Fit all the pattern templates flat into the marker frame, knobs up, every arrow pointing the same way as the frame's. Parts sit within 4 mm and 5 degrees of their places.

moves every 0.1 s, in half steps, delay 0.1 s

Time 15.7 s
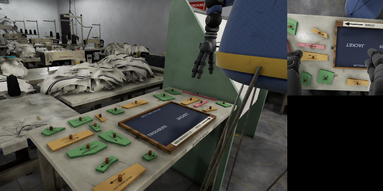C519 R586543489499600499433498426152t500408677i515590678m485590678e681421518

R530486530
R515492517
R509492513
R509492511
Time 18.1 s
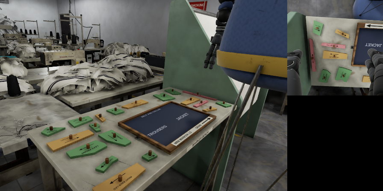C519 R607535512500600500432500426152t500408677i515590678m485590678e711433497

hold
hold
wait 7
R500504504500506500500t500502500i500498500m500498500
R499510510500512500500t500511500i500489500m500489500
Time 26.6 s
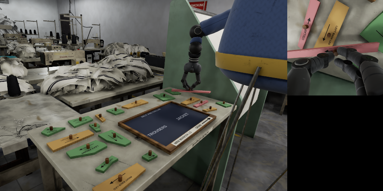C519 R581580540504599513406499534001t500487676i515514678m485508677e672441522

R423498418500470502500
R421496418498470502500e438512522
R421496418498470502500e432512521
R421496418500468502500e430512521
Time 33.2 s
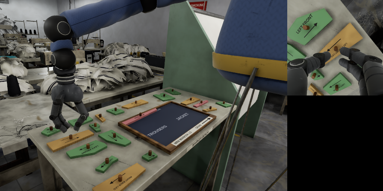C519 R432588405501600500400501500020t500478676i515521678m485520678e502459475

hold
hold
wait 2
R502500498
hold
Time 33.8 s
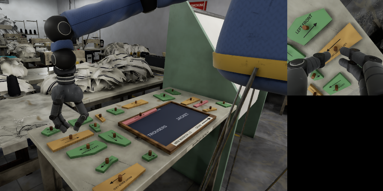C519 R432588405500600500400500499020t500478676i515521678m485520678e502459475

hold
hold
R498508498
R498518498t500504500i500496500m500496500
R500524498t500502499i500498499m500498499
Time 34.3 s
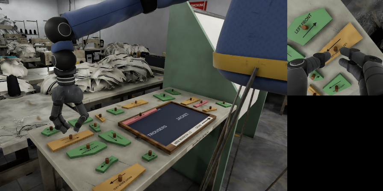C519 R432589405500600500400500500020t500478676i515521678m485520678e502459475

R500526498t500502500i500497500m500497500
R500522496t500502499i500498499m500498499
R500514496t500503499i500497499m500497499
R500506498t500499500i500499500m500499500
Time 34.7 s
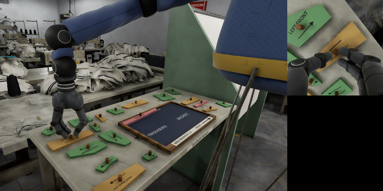C519 R432595405500600500400500499013t500481676i515517678m485517678e502463473

Rt500502500i500498500m500498500
hold
Rt500501501i500498501m500498501
Rt500503501i500497501m500496501
Rt500503501i500496501
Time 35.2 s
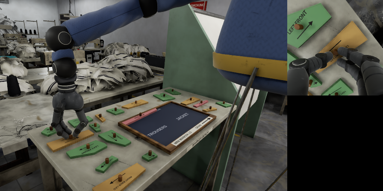C519 R432595405500600500400500499009t500483676i515515678m485515678e502464473

Rt500504500i500494500m500494500
Rt500500499i500499500m500494500
Rt500503499i500497498m500498499
Rt500504498i500496498m500499498
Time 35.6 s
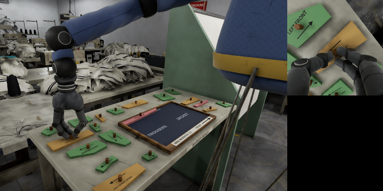C519 R432595405500600500400500499003t500485677i515513679m485509679e502464473

R500492496
R500484496t500504499m500499500
R500472498i500495498
R500462498e499474508
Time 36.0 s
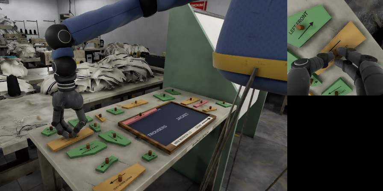C519 R432593405500600500400500499002t500486676i515513679m485508677e502463474

R500460498
R502466498
R502480498
R498490498
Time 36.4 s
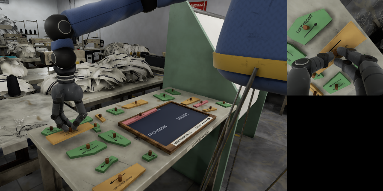C519 R432586405500600500400500499001t500487676i515513679m485507677e502458475

hold
hold
R512486499
R528474500
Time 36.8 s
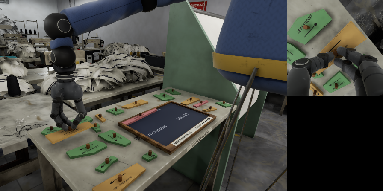C519 R432586405500600500400500499001t500487676i515513679m485507677e502458475

R556472504
R582478508500502500500
R597488511e546494557
R601496511
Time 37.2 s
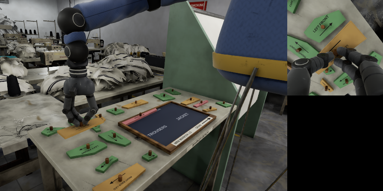C519 R446581407499600500400499500001t500487676i515513679m485507677e507456483

R601498511
R602498509
R602500509
R604500509e549504544
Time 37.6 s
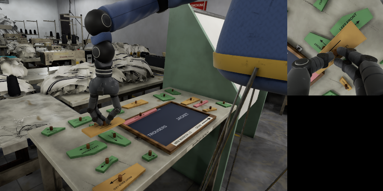C519 R468580409499600500400499500001t500487676i515513679m485507677e518456494

R604498509500502498500e549504542
R602498509e551506542
R602500509e551508540
R602498509e552506538
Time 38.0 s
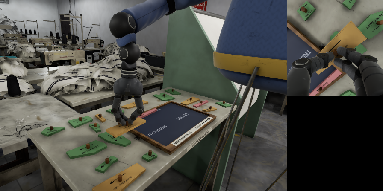C519 R490581412499600500400499501001t500487676i515513679m485507677e528457503

R602498509e554506538
R602498509e554506536
R602498509500502498500e556508534
R602498509e560512534
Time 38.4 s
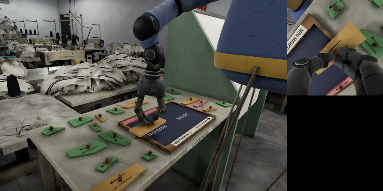C519 R512581414499600500400499502001t500487676i515513679m485507677e539459510

R598504509e558512532
R590510508
R564524504
R534536500
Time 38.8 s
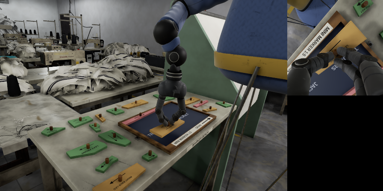C519 R532582417500600500400500502001t500487676i515513679m485507677e550462516

R512534497
R502520498
R500508498
hold
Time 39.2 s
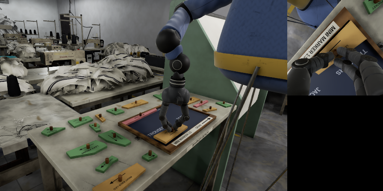C519 R535589417500600500400500502001t500487676i515513679m485507677e554468517

hold
hold
R500502496
R500508496
R500512498
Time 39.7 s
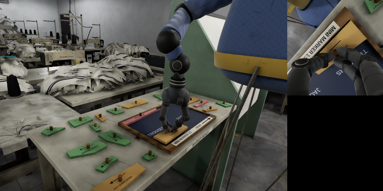C519 R535589417500600500400500502001t500487676i515513679m485507677e555469517

R500512498
R500510496
R503508492
R503504490
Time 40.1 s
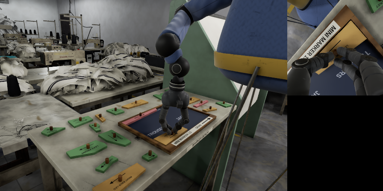C519 R535592417500600500400500502001t500487676i515513679m485507677e556471516

R503502490
hold
hold
hold
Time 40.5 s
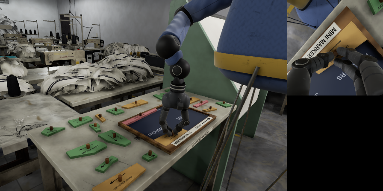C519 R535593416500600500400500502001t500487676i515513678m485507677e555472516

Rt500501499i500497499
Rt500499500i500499500
Rt500498500i500502500m500502500
Rt500497500i500503500m500503500
Rt500496500i500504500m500505500
Ri500504500
Rt500499500i500502499m500506500
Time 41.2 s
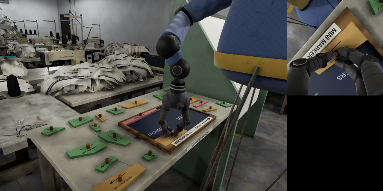C519 R536593416500600500400500502008t500482676i515516679m485511677e555472516

hold
R500492498t500496500i500503500m500508501
R500480498t500496500
R495462490e486472503
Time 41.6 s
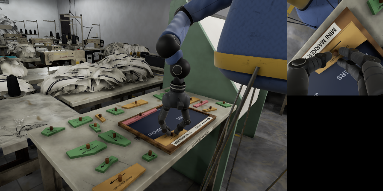C519 R536592416500600500400500502015t500480676i515519678m485517678e555472516

R484448477500496500500m500502500e461462491
R467452458500492500500e436468473
R450472434500488500500
R437488421500486500500
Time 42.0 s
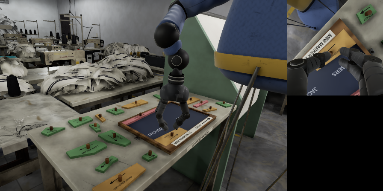C519 R531583410500600500400500499020t500478676i515520678m485520678e546466513

R436496417500486500500
R437504419500486500500e413502428
R441516422502486500500e401480419
R450520434500488500500e422478432
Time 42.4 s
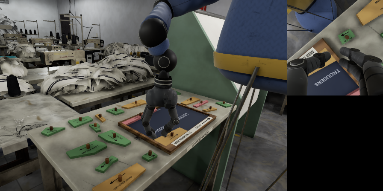C519 R517584393500600500401500488020t500478676i515520678m485520678e525467497

R467518456500492500500
R485512479
hold
hold
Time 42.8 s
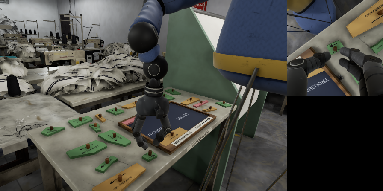C519 R510588385501600501401501483020t500478676i515520678m485520678e512465486

hold
hold
hold
R500508496
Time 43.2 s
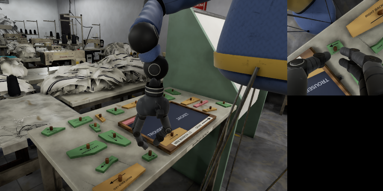C519 R511588385500600500401500483020t500478676i515520678m485520678e512465486

R500520498t500504500i500497500m500496500
R500526498t500502499i500497499m500498499
R500526498t500503500i500497500m500497500
R500522498i500498499
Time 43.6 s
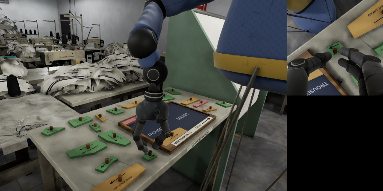C519 R511592385501600500401501483015t500480676i515518678m485518678e513468486

R500516498t500503499i500497499m500498499
Rt500501500i500499500m500499500
Rt500503499i500497499m500498499
Rt500500501i500501500m500501500
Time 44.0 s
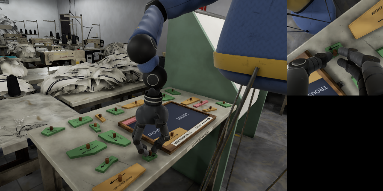C519 R510595385500600500401500483011t500483676i515516677m485516677e514471485

Rt500502500i500499500m500498500
R500500498t500503501i500497501m500497501
Rt500504500i500497501
Rt500504500i500496500m500496500
Rt500499500i500501500m500495500
Rt500499500m500495500
